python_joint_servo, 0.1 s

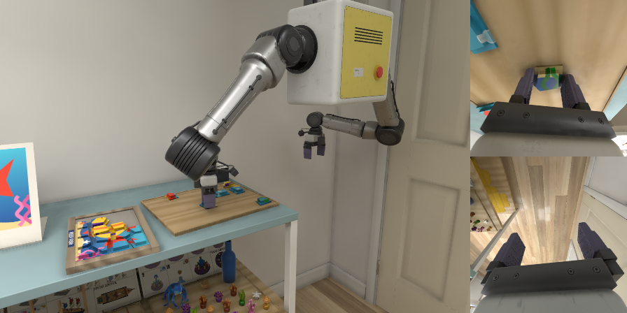R joints -8 38 -7 118 37 -101 22, 338 -356 940, 0 0 -100, 0 -100 0, 94. L joints -5 51 -33 119 38 -82 -74, 291 313 888, 0 0 -100, -89 45 0, 50. Torso joints 520. Base. Camera -565 892 1287, 75 -62 -23, -64 -77 -2
right.servo_j([-0.134, 0.659, -0.121, 2.057, 0.639, -1.756, 0.387])
right.gripper.move(0.094)
left.servo_j([-0.085, 0.899, -0.581, 2.075, 0.656, -1.433, -1.288])
left.gripper.move(0.050)
torso.move(0.520)
base.move(0.000, 0.000, 0.000)

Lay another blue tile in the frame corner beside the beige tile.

left.servo_j([-0.087, 0.901, -0.580, 2.074, 0.657, -1.430, -1.289])
left.gripper.move(0.033)
